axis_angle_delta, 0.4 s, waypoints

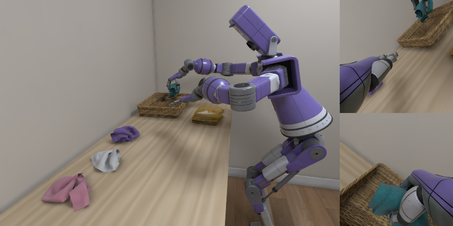R 693 -252 983, 9 1 -100, 99 7 9, 21, tips 15 25 124, 21 61 125, 4 61 125, -12 57 122. L 501 158 943, 16 -7 -98, -89 42 -17, 30, tips 55 -104 74, 27 -143 97, 4 -153 102, -17 -145 97. Base. Camera 246 1328 1333, 27 -91 -30, -96 -28 -3

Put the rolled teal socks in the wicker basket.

right position: 0.0 0.0 0.0; gripper: 1.9; thumb: -0.1 0.2 -0.1; index: 0.0 -0.2 -0.1; middle: 0.0 -0.1 -0.1; ring: 0.0 0.0 0.0
left position: 0.0 0.0 0.0; rotation: -0.10 -0.50 0.86 0.1; gripper: 3.0; thumb: 0.0 0.0 0.1; index: 0.0 0.0 0.0
base: 0.1 -3.0 0.0
